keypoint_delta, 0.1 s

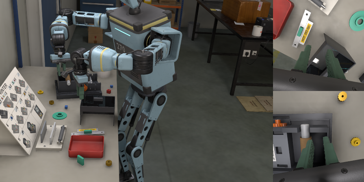R -401 814 1847, 10 98 -16, -89 1 -46, 21. L -231 763 1478, 1 100 0, -42 0 91, 32. Base. Camera 959, 3 44 90, 100 -7 0

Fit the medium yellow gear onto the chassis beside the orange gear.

R479502515509493469501499494 L500500500 B500500500
